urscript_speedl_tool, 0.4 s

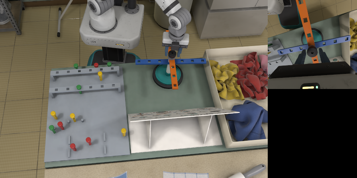R 189 1013 780, 0 100 0, 99 0 -10, 46. Camera 1208, 1 87 50, 100 -1 0

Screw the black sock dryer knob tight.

speedl(in_tool([0.000, 0.000, 0.000, 0.00, 0.00, -0.02]), a=5)
rq_move(242)
